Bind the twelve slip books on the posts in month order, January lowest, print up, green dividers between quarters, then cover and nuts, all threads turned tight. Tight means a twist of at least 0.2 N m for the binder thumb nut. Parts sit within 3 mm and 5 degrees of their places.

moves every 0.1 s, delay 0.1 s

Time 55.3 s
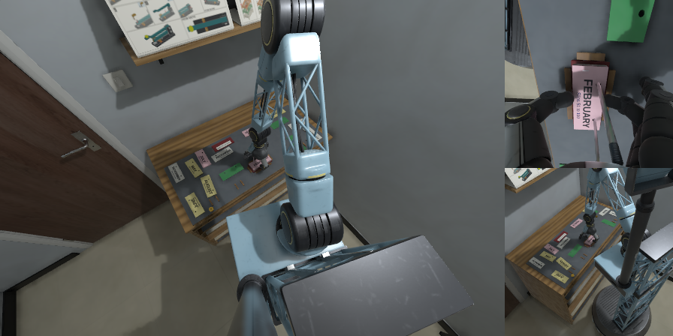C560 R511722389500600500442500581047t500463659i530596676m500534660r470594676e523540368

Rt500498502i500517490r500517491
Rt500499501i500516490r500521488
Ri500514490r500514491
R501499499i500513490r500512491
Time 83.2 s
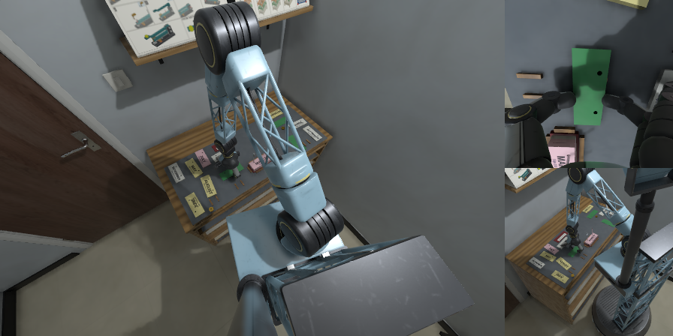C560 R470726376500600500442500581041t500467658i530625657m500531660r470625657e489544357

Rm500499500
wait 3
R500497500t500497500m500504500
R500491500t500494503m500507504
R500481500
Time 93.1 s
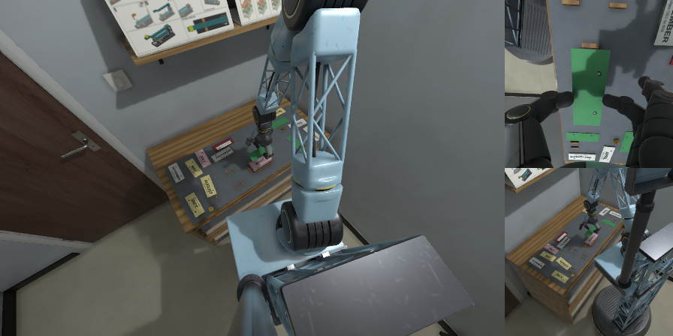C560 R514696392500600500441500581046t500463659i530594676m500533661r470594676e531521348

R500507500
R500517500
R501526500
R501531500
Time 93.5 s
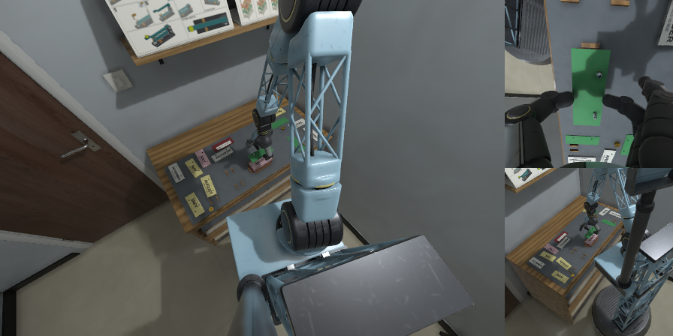C560 R514701392500600500441500581046t500463659i530594676m500533661r470594676e530523352

R500532500
R500532499
R500529499
R500520499
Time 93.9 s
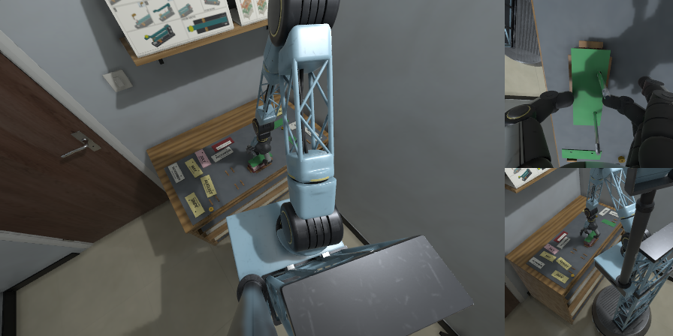C560 R515715392500600499441500581046t500463659i530594676m500533661r470594676e527533362

R501511500t500503499m500495499
Rt500501500m500498500
R500500500t500500501m500501500
Rt500499500
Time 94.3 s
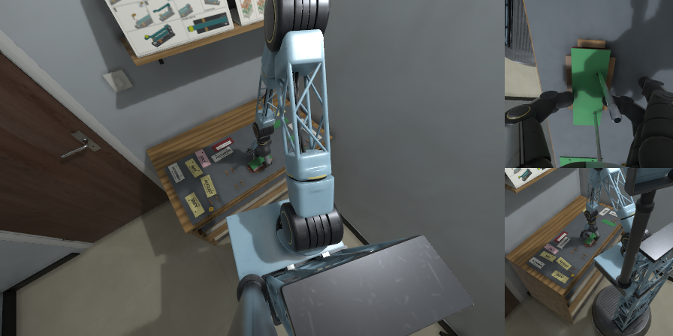C560 R515719392500600500442500581046t500463659i530594676m500533661r470594676e525538366

R500498499t500499501m500502500
Rt500498503i500511494m500504503r500511494
Rt500499501i500520489r500520489
Rt500499501i500520488r500520488
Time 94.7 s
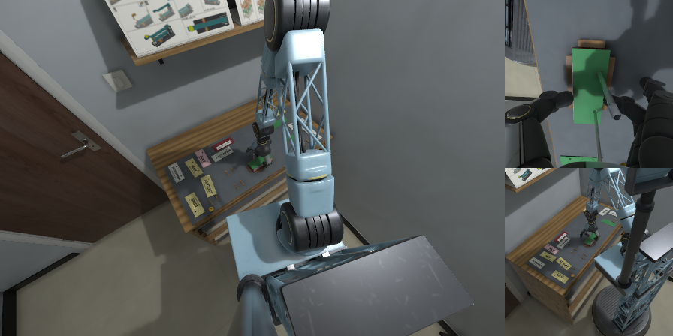C560 R515718392500600500441500581050t500462661i530600674m500535663r470600674e525537366

Ri500515490r500515490
R500499500i500511492m500501501r500512491
R500494500i500508494
R500489500t500499500i500506495r500506495
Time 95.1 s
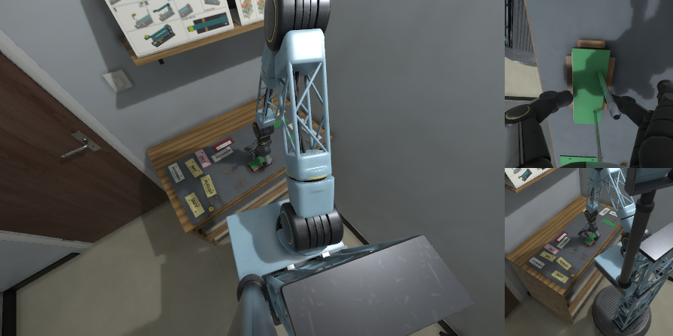C560 R515718392500600500441500581053t500461662i530620661m500537664r470620661e525537366

R501485502
R504485505i500502498
R511490513r500501499
R519496524500501500500
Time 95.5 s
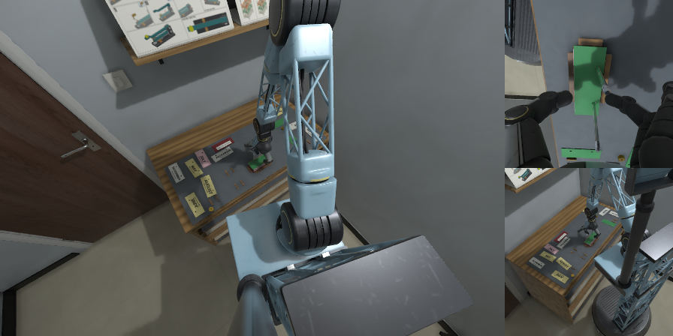C560 R516712394500600500441500581054t500460662i530624657m500538665r470624657e527533362

R528500535
R535501542500502500500
R538500546
R539500547
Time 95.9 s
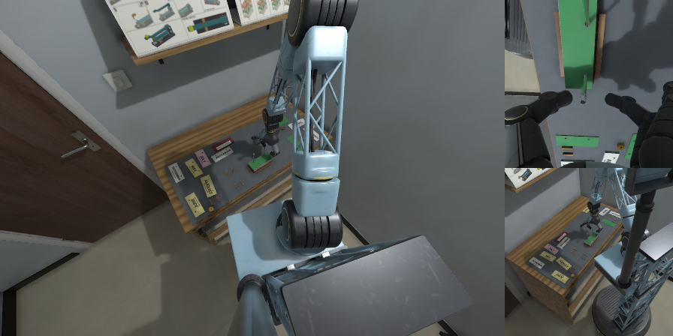C560 R528712409500600500443500582054t500460662i530624657m500538665r470624657e538535366

R539500548500501500500
R539501547501502500500
R539500547501502500500
R538500547501502500500
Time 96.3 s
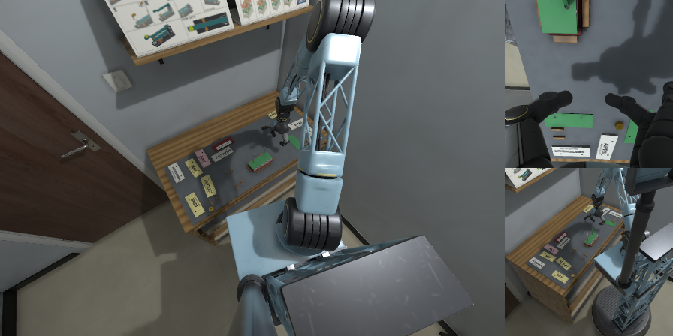C560 R545712429500600499445500583054t500460662i530624657m500538665r470624657e551542372

R538500548
R538500548501501500500
R539500547501502500500
R539501547
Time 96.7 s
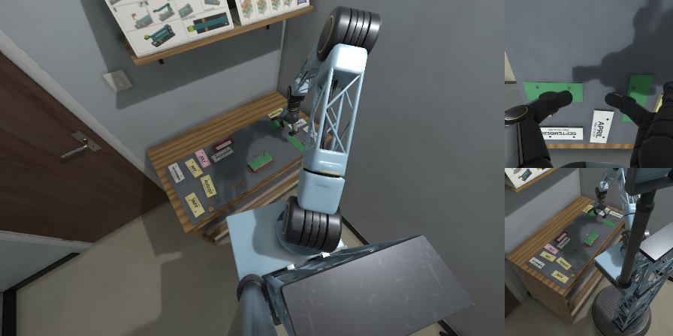C560 R563712453500600499447500585054t500460662i530624657m500538665r470624657e565554379

R537501546501501500500
R535500543501501500500
R529500535
R521500526501501499500
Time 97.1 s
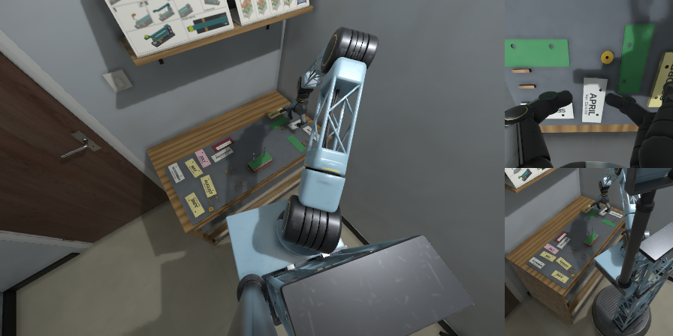C560 R577712469499600499448500586054t500460662i530624657m500538665r470624657e571564383

R511500515
R504499507
R501500501
hold
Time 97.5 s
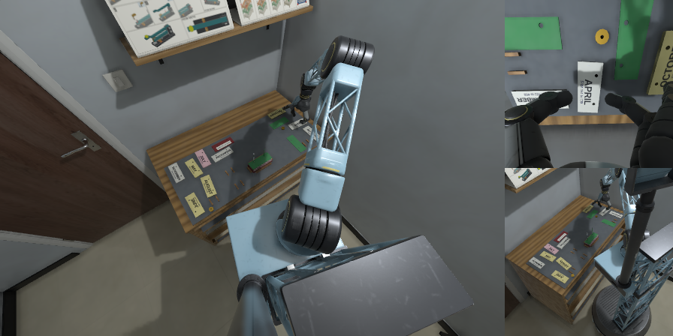C560 R581712475500600500449500586054t500460662i530624657m500538665r470624657e574570386

hold
hold
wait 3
R504510503
R508522505
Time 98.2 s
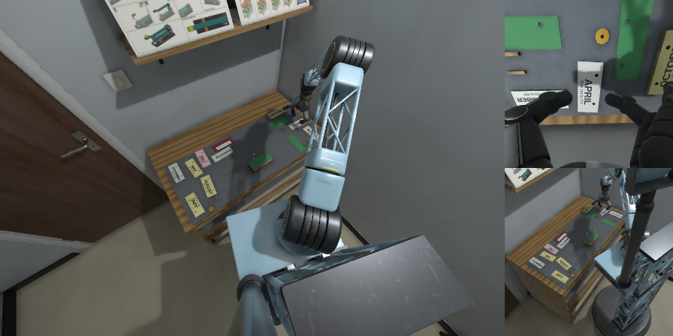C560 R581712475500600500449500586054t500460662i530624657m500538665r470624657e573570385

R509532505
R507531504
R503521502
R501511501t500502497m500498497
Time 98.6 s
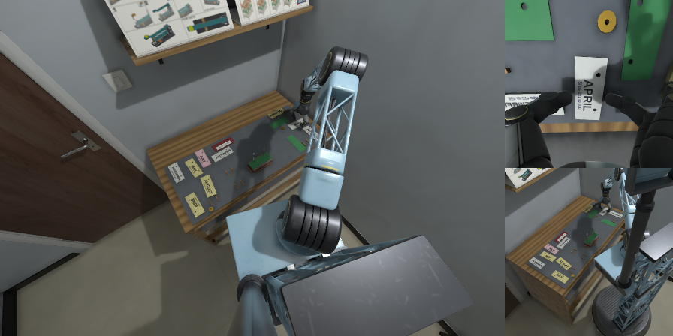C560 R584723477500600500449500586054t500460662i530624657m500538665r470624657e575580389

R500505500t500505496m500495496
R500504499m500495496
Rm500495498
Rt500501500m500501500
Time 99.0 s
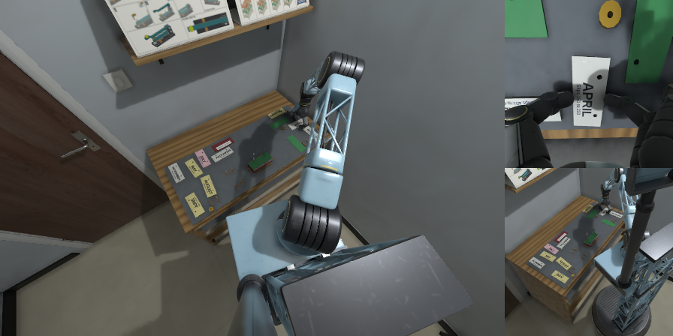C560 R585727477500600500449500586047t500464659i530624657m500534661r470624657e575583390

R500500500t500499503i500499501m500498499r500499501
Rt500501503i500495504m500496499r500495504
Ri500493506r500493506
R500496500t500503498i500492506m500495498r500492506
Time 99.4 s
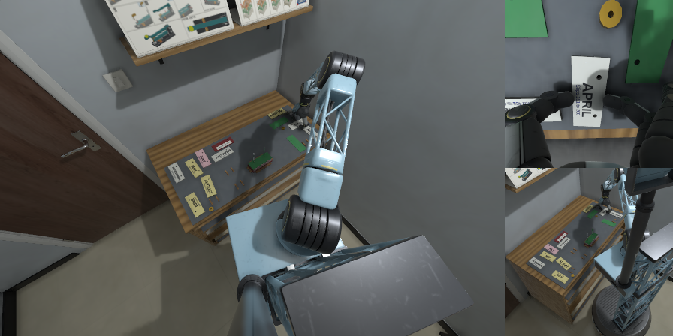C560 R585727477500600500449500586046t500463660i530623658m500533660r470623658e575582390

R500490500i500492506r500492506
R498474498t500504496i500492506m500495498r500492506
R495460494i500492505m500494498r500492505
R487449485i500492505r500492505
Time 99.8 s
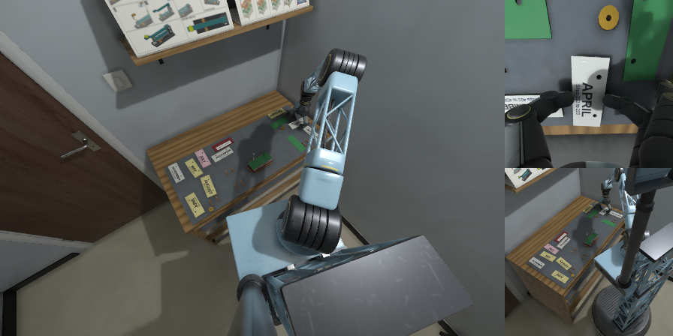C560 R584722476500600500449500586046t500463659i530613666m500533660r470614665e575578388

R479448475i500492505r500492505e494448475
R471450466i500492504r500493504e494446471
R467454460499499501500i500492504r500492504e489447469
R463464457499498501500i500492504r500492504e483452470
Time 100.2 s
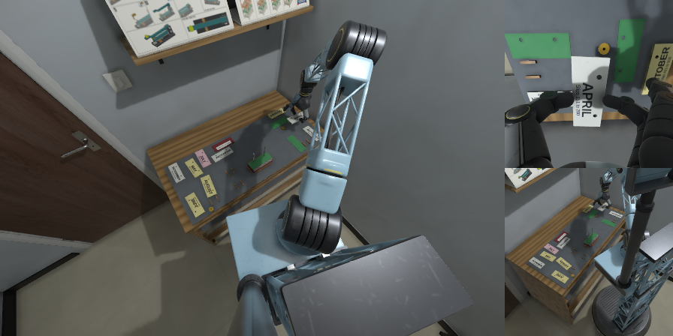C560 R577701467501600501449499586046t500463658i530604671m500533660r470604671e572557378

R460475454e480459472
R459486451499499500500i500496503r500495503e479466475
R458494450499498500500
R458499450
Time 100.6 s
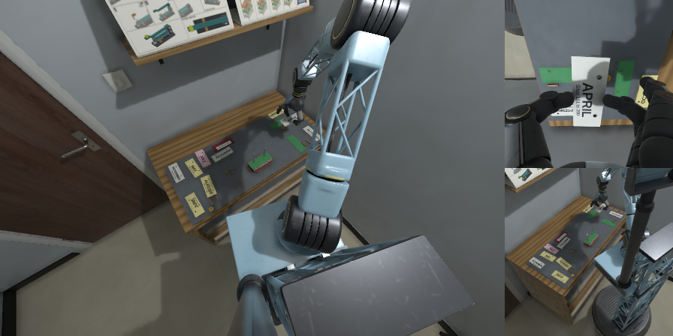C560 R560689448500600501447499585046t500463658i530596675m500533660r470596675e564538366

R459501451
R460502452498499500500
R459502452499498500500
R458502452499498501500
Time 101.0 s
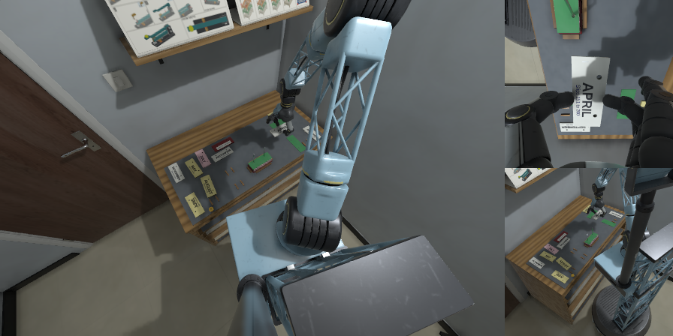C560 R541689424501600501445500583046t500463658i530595677m500533660r470595676e551526355

R459502451499498501500
R460502452
R461502453499499500500
R466501459499499500500
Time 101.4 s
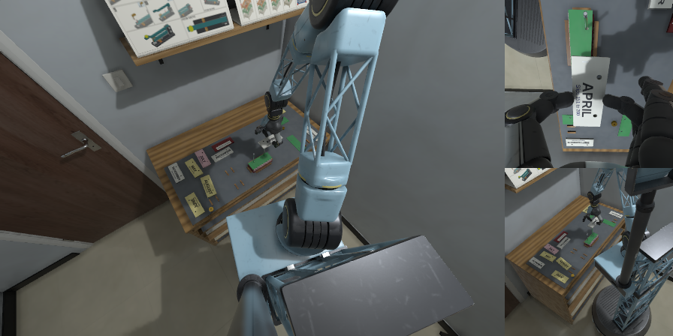C560 R523690403500600501443499582046t500463658i530595677m500533660r470594676e540520348

R475501469
R485501481499499500500
R492501491
hold
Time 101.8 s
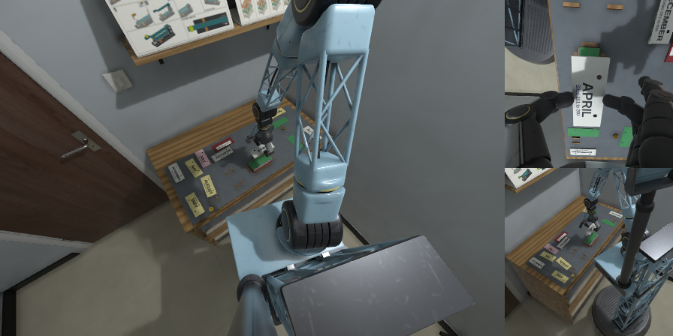C560 R514691392501600500442500581046t500463658i530595677m500533660r470594676e534518345

hold
R500499500
hold
hold
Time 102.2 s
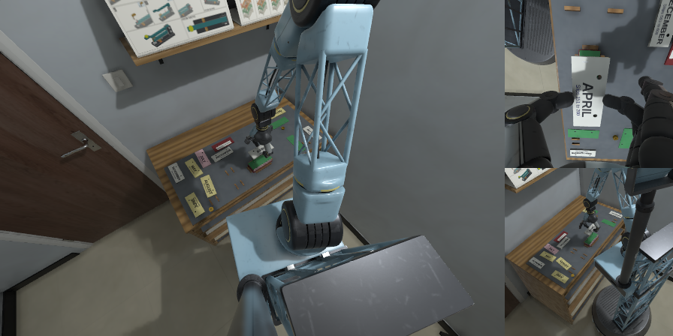C560 R513691391500600500442500581046t500463658i530595677m500533660r470594676e534518345

R501500500
hold
hold
R500501500501500501500
